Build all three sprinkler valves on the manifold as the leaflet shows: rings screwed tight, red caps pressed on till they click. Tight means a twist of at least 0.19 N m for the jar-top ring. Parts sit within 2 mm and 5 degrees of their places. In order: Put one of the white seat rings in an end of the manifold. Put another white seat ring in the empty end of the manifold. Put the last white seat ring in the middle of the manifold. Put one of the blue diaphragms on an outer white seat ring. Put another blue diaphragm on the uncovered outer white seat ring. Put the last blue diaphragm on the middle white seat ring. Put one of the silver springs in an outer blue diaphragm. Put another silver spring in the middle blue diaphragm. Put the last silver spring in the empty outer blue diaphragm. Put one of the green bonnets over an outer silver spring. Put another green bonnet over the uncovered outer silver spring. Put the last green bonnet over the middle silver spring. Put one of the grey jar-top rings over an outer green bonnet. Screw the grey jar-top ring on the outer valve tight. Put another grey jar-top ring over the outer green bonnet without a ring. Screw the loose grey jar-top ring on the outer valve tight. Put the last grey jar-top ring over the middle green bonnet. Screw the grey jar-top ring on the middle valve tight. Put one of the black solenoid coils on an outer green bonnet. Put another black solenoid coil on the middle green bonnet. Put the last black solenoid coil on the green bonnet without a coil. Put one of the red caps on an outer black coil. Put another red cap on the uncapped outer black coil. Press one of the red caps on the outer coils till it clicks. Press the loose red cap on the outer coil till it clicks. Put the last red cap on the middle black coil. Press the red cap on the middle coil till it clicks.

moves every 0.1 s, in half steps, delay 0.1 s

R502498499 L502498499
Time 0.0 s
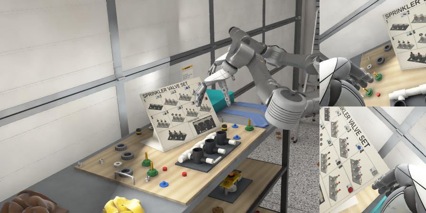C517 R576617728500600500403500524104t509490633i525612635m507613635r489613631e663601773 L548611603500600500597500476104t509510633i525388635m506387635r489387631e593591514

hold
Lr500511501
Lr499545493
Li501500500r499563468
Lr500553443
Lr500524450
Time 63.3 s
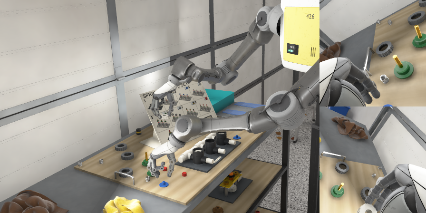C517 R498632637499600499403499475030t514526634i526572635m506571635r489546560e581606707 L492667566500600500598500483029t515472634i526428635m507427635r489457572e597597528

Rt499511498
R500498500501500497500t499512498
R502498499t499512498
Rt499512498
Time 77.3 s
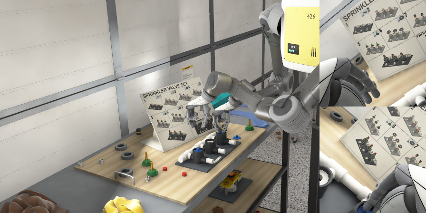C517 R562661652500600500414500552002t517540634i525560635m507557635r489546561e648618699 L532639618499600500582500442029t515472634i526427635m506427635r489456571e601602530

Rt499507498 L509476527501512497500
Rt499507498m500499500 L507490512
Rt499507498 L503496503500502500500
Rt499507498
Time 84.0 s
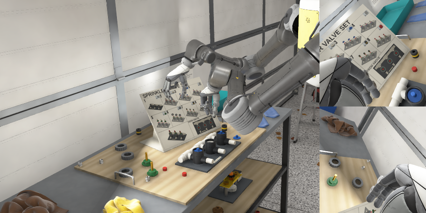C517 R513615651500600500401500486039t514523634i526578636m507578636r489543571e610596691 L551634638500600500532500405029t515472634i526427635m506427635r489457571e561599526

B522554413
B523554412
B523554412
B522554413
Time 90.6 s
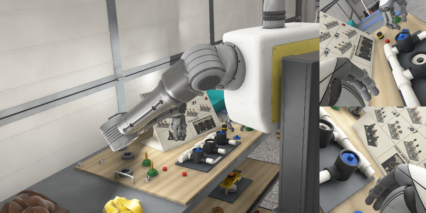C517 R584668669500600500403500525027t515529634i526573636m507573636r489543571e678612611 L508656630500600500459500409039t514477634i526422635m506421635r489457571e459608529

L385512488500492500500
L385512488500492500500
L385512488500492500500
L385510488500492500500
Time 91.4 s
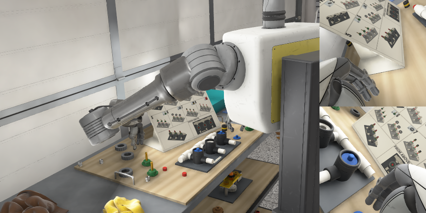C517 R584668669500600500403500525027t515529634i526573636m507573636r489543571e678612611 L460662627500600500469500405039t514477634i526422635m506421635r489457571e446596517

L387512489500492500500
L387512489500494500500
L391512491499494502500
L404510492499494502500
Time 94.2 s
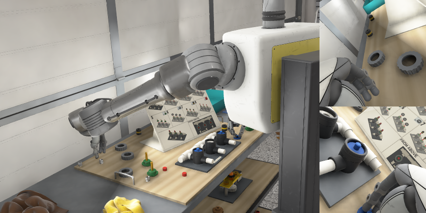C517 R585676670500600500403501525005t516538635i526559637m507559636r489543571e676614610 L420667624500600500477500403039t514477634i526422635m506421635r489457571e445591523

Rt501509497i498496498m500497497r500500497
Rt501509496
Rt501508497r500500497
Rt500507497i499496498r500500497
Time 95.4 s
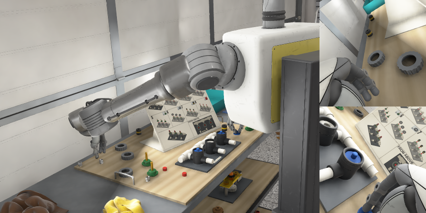C517 R584668669500600501402500522003t517539634i525558636m507559635r489544563e678611612 L420667624500600500477500403039t514477634i526422635m506421635r489457571e445591523

R470450474497486501500t500507498r500501499
R464456467499486502500t500507498r500501499
R456462460500484500500t500507498
R450466455500482500500t500507498e466506518
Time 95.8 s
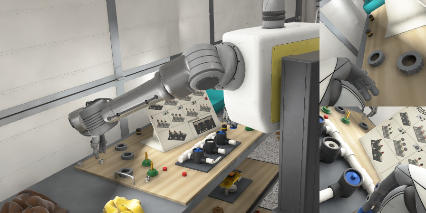C517 R578659664500600500401500512003t517539634i525558636m507559635r489546561e677608615 L420668624500600500477500403039t514477634i526422635m506421635r489457571e445591523

R440470446500480500500t500507498
R432474441500478500500t500507498
R425480436498476499500t500507498
R422488432497476501500t500507498
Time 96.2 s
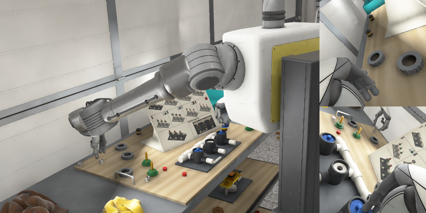C517 R566652653500600501400500498003t517539634i525558636m507559635r489546561e670610619 L420667624500600500477500403039t514477634i526422635m506421635r489457571e445591523

R421494430499476502500t500507498
R425498431500478500500t500507498
R434502441500482500500t500507498
R448506454499486502500t500507498
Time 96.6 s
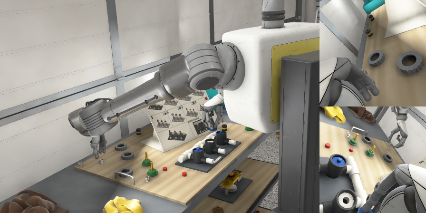C517 R549651639500600500402500481003t517539634i525558636m507559635r489546561e657613623 L420668624500600500477500403039t514477634i526422635m506421635r489457571e445591523

R465508465499490502500t500507498
R479506478500494500500t500507498
R491504490t499507498
Rt499507498
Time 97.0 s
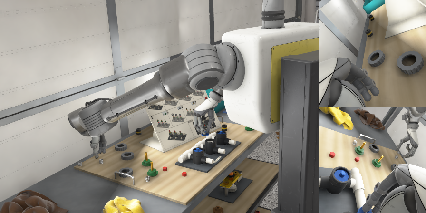C517 R540653632501600500404501474003t517539634i525558636m507559635r489546561e648615623 L420668624500600500477500403039t514477634i526422635m506421635r489457571e445591523

R503498499499500502500t499507498
Rt499507498
Rt499507498
Rt499507498
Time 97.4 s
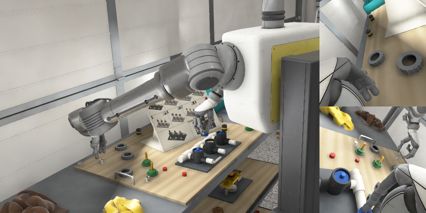C517 R540653632500600500404500473003t517539634i525558636m507559635r489546561e648615623 L420668624500600500477500403039t514477634i526422635m506421635r489457571e445591523

Rt499507498
Rt499507498
R503500499t499507498i500497499
Rt499507498
R503498499t499507498
Rt499507498
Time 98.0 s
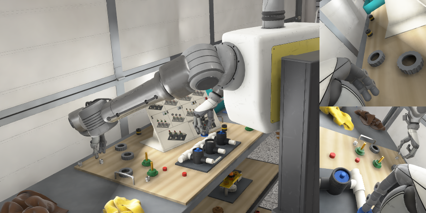C517 R540653632500600500404500473003t517539634i526558636m507559635r489546561e648616623 L420668624500600500477500403039t514477634i526422635m506421635r489457571e445591523

Rt499507498
R508502497t499507498
R518506493t499507498
R526510489t499507498
R528514490t499507498
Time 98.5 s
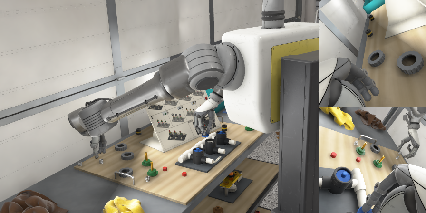C517 R542654631500600500404500473003t517539634i526558636m507559635r489546561e650616622 L420668624500600500477500403039t514477634i526422635m506421635r489457571e445591523

R523518492t499507498
R513518495t499507498
R506516496t499507498
R503516497t499507498
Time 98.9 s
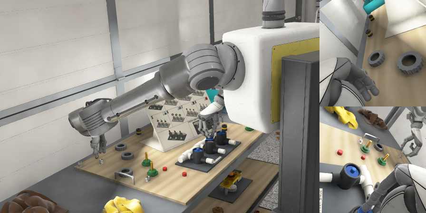C517 R546657630500600500404500473003t517539634i526558636m507559635r489546561e654617620 L420667624500600500477500403039t514477634i526422635m506421635r489457571e445591523

R503516499t499507498
R503514499t499507498e492510492
R503510499t499507498
R501506498t499507498
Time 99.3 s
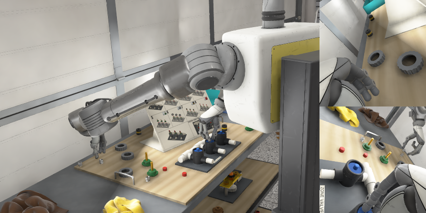C517 R546661630500600500404500473003t517539634i526558636m507559635r489546561e654618618 L420668624500600500477500403039t514477634i526422635m506421635r489457571e445591523

Rt499507498
Rt499507498
Rt499507498
Rt500504499i499499499m500498499 L503504497t500497500i500503500m500503500
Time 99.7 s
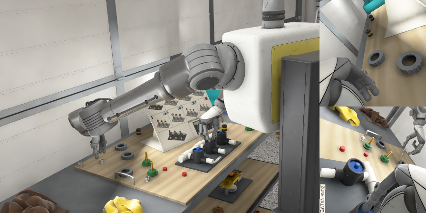C517 R546662630500600500404500473003t517539634i526557635m507559635r489546561e654619618 L420668624500600500477500403039t514477634i526422635m506421635r489457571e445591523

R503498499500498500500t500501500i500501500m500500501 L506514496t501496500i500504500m500504500
Rt500499500m500501500 L506524496i500504500m500504500
L503528497t501497500i500504500m500504500
R501498498500502500500t500498500i500501500m500502500 L503528499t500497500i500504500m500504500
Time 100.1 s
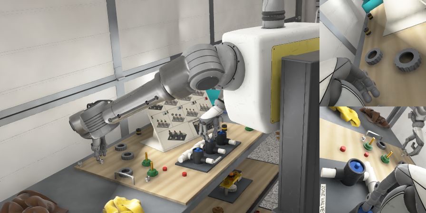C517 R546662630500600500404500473004t517538634i526559635m507559635r489546561e654619618 L421671623501600500477500403031t515473634i526426635m506425635r489457571e446593523

R501496498i500502500m500502500 L503520499i500504500m500504500
R501488498t499494500i500506500m500507500r500500501 L503510499t500497500i500504500m500504500
R500476500t498489500i501514500m500514500r500498505 Lt500497500i500504500m500504500
R497464503502502501500t498487500i500515500m500515500r500497507 Lt500497500i500504500m500504500
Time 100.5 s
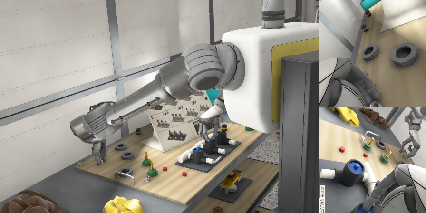C517 R546660630500600500404500473012t516535634i526563635m507564635r489546561e654618618 L421676623501600500477500403023t515470634i526431635m506431635r489457571e448595525

R491456507502506501500t498489500i499513500m500512500r500498507 Lt500497500i500504500m500504500
R479450513500512500500r500499505 Lt500497500i500504500m500504500
R467450521500516500500t500498500r500500503 Lt500497500i500504500m500504500
R453450524500520500500r500500502 Lt500497500i500504500m500504500
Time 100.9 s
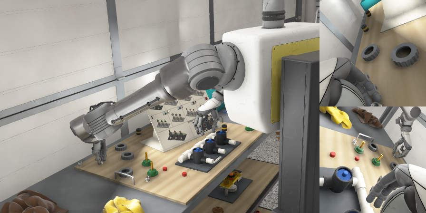C517 R543651632500600500402500479039t514522634i525578635m507578635r489543570e652616621 L420675623500600500477500403014t516466634i526436635m506436635r489457571e448595525

R439452522500524500500t500501500 Lt501496500i500505500m500504500
R428452515500524500500r500500501 Lt500499500i500501500m501500500
R423452508500520500500 Lt500495499i499502499m500501499r500500499
R424456505502516501500 L503492497t501491497i499503498m500503498r500500497
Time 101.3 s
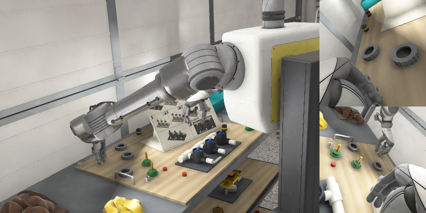C517 R529642636500600499400500495039t514523634i525578635m507578635r489543571e639616625 L420675624500600500477500403012t516466634i526438636m507437636r489457571e448595525

R433462504502512501500 L505482498t501489497i499505498m499505498e493488501
R451470503502508501500 L512470497t501490497i499505498r500500497
R469478502 L526462496t501490497i498507498m500506498r500500497
R484488502501502503500 L542460494t501490497r500500497
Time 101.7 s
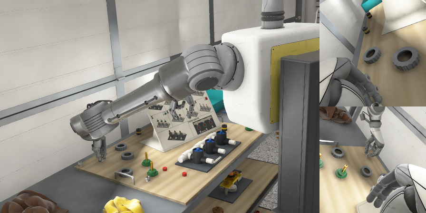C517 R516635638501600500400501503039t514523634i525578635m507578635r489543571e624613627 L422672623500600500477500403009t516464634i526438635m506439635r489456568e446593523

R496494500 L555462493t500490497m500504498r500500497
L570464493t500490497r500499497
L585466490t500490497r500499497
L596470489t500490497r500499497
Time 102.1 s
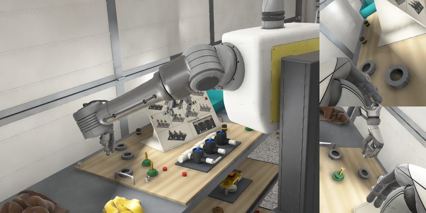C517 R515634638500600500400500504039t514523634i525578635m507578635r489543571e622613628 L434664622500600500477500403009t516464634i526438636m506439635r489456564e443591516

L603472487t500490497r500499498
L606476486t500490497
L609476488t500490497r500498499
L611480489t500490497
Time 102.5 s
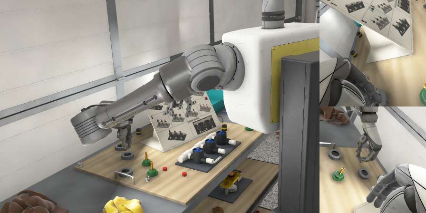C517 R515634638500600500400500504039t514523634i525578635m507578635r489543571e622613628 L454659619500600500477500403009t516464634i526438636m506439635r489455561e442593509

L609482488t500490497
L609484488t500490497
L609484488t500490497
L610486486t500490497
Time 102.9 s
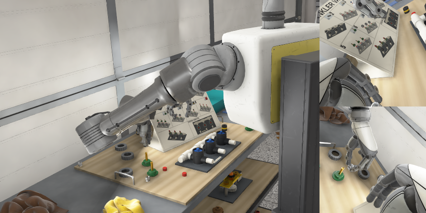C517 R515634638500600500400500504039t514523634i525578635m507578635r489543571e622613628 L477655617500600500477500403009t516464634i526438636m506439635r489453560e445599508

L610486486t500490497
L609488488t500490497
L609490488t500490497
L609492488t500490497
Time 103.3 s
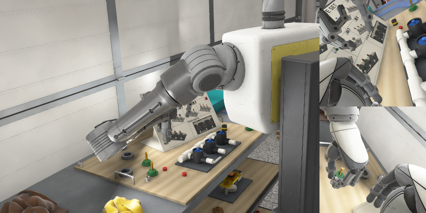C517 R515634638500600500400500504039t514523634i525578635m507578635r489543571e622613628 L499653615500600500477500403009t516464634i526438636m506439635r489453560e452607511

L608492487t499490497
L599494488t499490497m500503499
L585496490t499490497
L564500492t499490497e529516528
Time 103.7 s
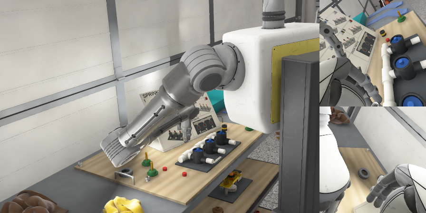C517 R515634638500600500400500504039t514523634i525578635m507578635r489543571e622613628 L520652612500600500477500403009t516464634i526438636m506439635r489453560e461616517

L544502493t499490497
L526502496t499490497
Lt499490497
Lt499490497
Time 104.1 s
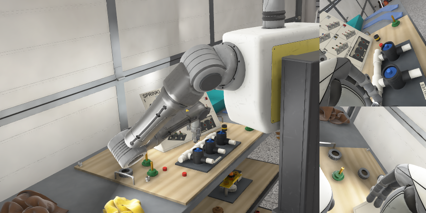C517 R515634638500600500400500504039t514523634i525578635m507578635r489543571e622613628 L529652612500600500477500403009t516464634i526438636m506439635r489453560e466619521

Lt499490497
Lt499490497
Lt499490497
L502498496t499490497
L505502489t499490497
L508508482t499490497
L509514480t499490497
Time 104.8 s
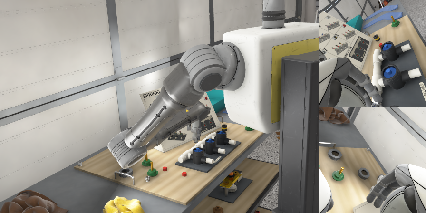C517 R515634638500600500400500504039t514523634i525578635m507578635r489543571e622613628 L529652611500600500477500403009t516464634i526438636m506439635r489453560e466619520

L508516482t498490497
L505516487t498490497
L505514493t498490497
L503514499t498490497
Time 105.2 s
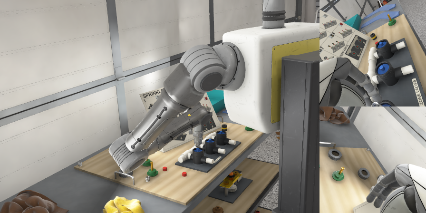C517 R515634638500600500400500504039t514523634i525578635m507578635r489543571e622613628 L530656608500600500477500403009t516464634i526438636m506439635r489453560e467622517

L501516498t498490497
L501516498t498490497
L501514498t498491497
L501508498t498491497
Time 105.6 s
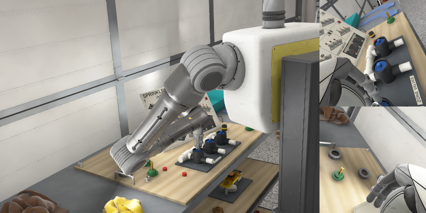C517 R515634638500600500400500504039t514523634i525578635m507578635r489543571e622613628 L530659608500600500477500403009t516464634i526438636m506439635r489453560e468623516

Lt498491497
Lt498490498
Lt498490498
Lt498493498i499505498m500503499
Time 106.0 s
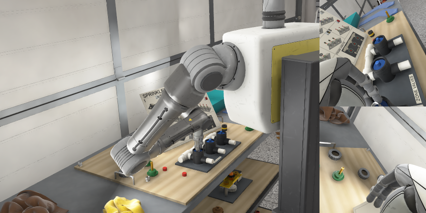C517 R515634638500600500400500504039t514523634i525578635m507578635r489543571e622613628 L530661607500600500477500403009t516464634i525438635m506439635r489453560e468623515

Lt499498499i500502500m500501500
Lt500500499i500499500m500499500
Lt500500499
Lt500501500i500499500m500499500
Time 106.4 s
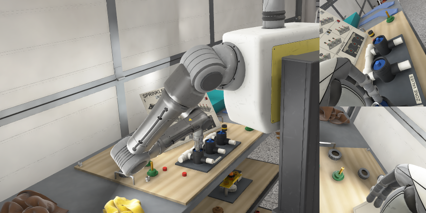C517 R515634638500600500400500504039t514523634i525578635m507578635r489543571e622613628 L530660607500600500477500403011t516465634i526437636m506438635r489453560e468623515

L501496498t500501500i500499500m500499500
L501492498t500503500i500497500m500496500
L501478498t499507500i499491500m500490500r500501503
L501466498t498509500i500489500m500488500r500503506
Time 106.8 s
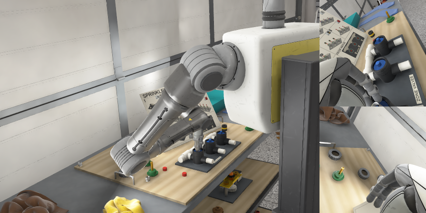C517 R515634638500600500400500504039t514523634i525578635m507578635r489543571e622613628 L530660607500600500477500403015t516467634i526435636m506436635r489453560e468623516

L494458499500496500500t498510500i500489500m500489500r500503507
L485456500500494500500t499506500r500502507
L473456502499494502500t500502500
L464460502499492502500r500500503
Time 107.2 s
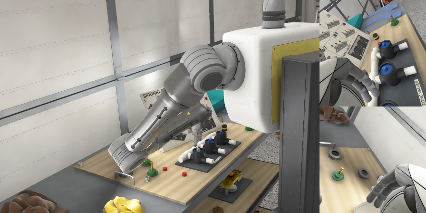C517 R515634638500600500400500504039t514523634i525578635m507578635r489543571e622613628 L529652608500600501479501402038t514477634i526423636m506423635r489456568e466621517

L455466503500492500500
L446470503500492500500
L438474504500490500500
L432476506500488500500
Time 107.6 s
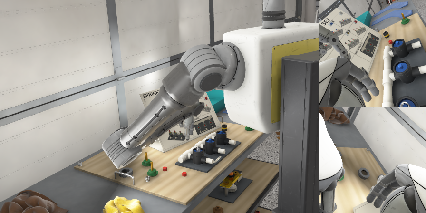C517 R515634638500600500400500504039t514523634i525578635m507578635r489543571e622613628 L521646608500600500484500401039t514477634i526422636m506422635r489457571e461616517

L421480508500486500500e465466481
L410482507500484500500
L404486507500484500500
L401490508499482502500
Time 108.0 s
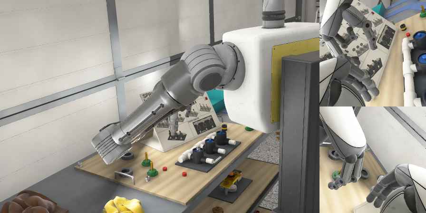C517 R515634638500600500400500504039t514523634i525578635m507578635r489543571e622613628 L503641610501600500494500400039t514477634i526422636m506422635r489456571e454610512

R495500487 L397492508499480502500
R487504475500502500500 L391496510500480500500
R474512454500504500500 L389500510502480501500
R462520436500504500500 L389502510501478503500
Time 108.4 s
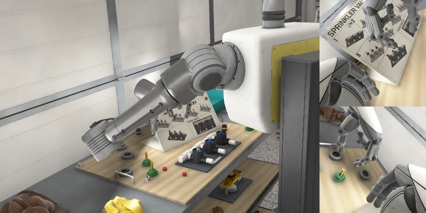C517 R514634636500600500400500504039t514523634i525578635m507578635r489543571e620613627 L484640612500600499506499400039t514477634i526422636m506422635r489456571e449604507

R453530421500506500500 L390504508501478503500
R447536415500506500500 L389508510502478501500
R446538412500506500500 L391510510502478501500
R447538410502508501500 L394514509499478502500
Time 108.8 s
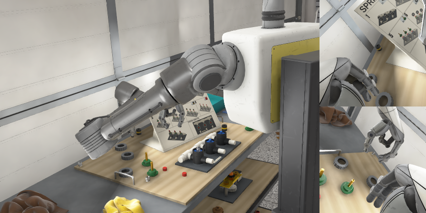C517 R504640621500600500400500508039t514523634i525578635m507578635r489543571e611619619 L457641615501600500523500403039t514477634i526422636m506422635r489456571e446601503

R447542410502508501500e448522454 L394516509499478502500
R448544413500508500500e450510464 L396518510501480503500e496490516
R447544415499508502500e450510459 L400520510501480503500e498490521
R450544413501508503500 L404524511501482503500
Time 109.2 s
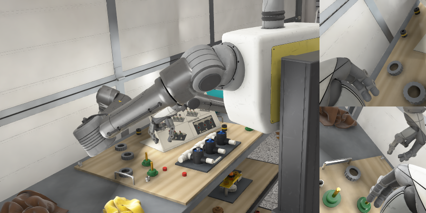C517 R493648605501600500401501513039t514523634i525578635m507578635r489543571e600624610 L437644617501600499536499407039t514477634i526422636m506422635r489456571e445598505

R452546414501506503500 L409528509501484503500
R452548419500506500500 L414528507501484503500
R459546428500504500500e458506452 L423530507501484503500
R468540443499504502500e467492481 L433534509501488503500
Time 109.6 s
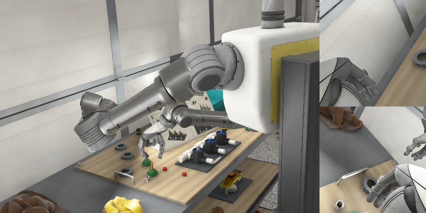C517 R482658587501600500402501518039t514523634i525578635m507578635r489543571e590627597 L416650619501600499547499412039t514477634i526422636m506422635r489456571e445597510

R482532466e478488501 L442536508501490503500
R492522483e487490505 L453538508501490503500
R499512491e494494504 L464540504501490503500
L475538502501492503500
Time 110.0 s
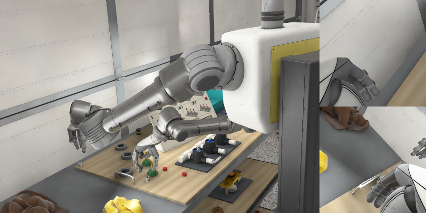C517 R475667577501600500402501521039t514523634i525578635m507578635r489543571e585626595 L400659620501600500556499417039t514477634i526422636m506422635r489456571e447598517

R503498499 L487536501
L497528501499496502500
L502514501
hold
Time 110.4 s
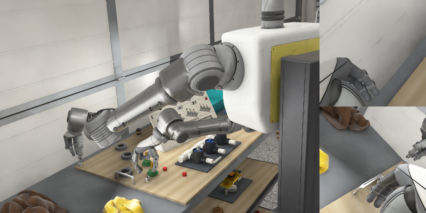C517 R475667576500600500402500521039t514523634i525578635m507578635r489543571e585626595 L396666621501600500559499419039t514477634i526422636m506422635r489456571e450600522

hold
hold
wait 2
L504498500
hold
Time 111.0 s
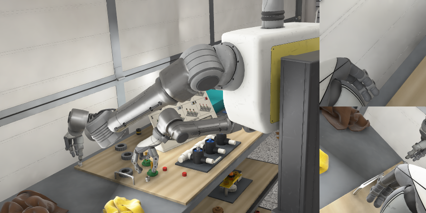C517 R475667576500600500402500521039t514523634i525578635m507578635r489543571e585626595 L396667621500600500560500420039t514477634i526422636m506422635r489456571e450600523

L504496500
hold
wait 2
R504510500t500503500i500497500m500497500 L505508498t500497500i500505499m501503500
R506520501t501504500i500495500m500496500 L508520497t501496500i500506499m501505500
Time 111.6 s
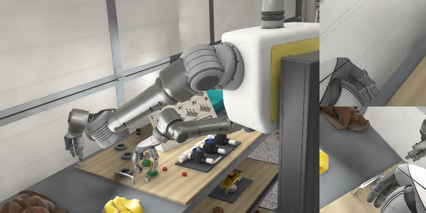C517 R475667576500600500402500521039t514523634i525578635m507578635r489543571e585626595 L396667621500600500560500420039t514477634i526422636m506422635r489456571e451600523

R506528501t501504500m500496500e499496506 L508528497t501496500i500505500
R504530500t501504500i500495500m500496500e495488517 L507528499t501497500i500504500m500505500
R503526499i500495500m500496500e495490513 L504524500t500497500i500504500m500505500
R502518501t500503500i500495500m500496500e497498503 L503516499t500497500i500505500m500505500
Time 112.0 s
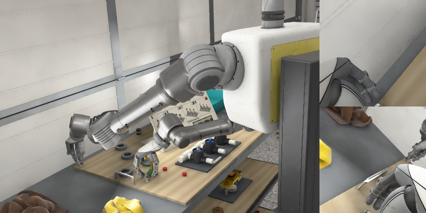C517 R476674576500600500402500521028t515528634i525572635m507573635r489543571e585625596 L397673621500600500560499420028t515472634i526429635m507428635r489456571e453602524

Rt501503500i500495500m500496500e498500499 L503506497t500497500i500504500m500505500
Rt501503500i500495500m500496500 L505500498t501497500i500504500m500505500
Rt501504500i500495500m500495500 Lt501496500i500505500m500505500
Ri500495500m500495500 Lm500505500
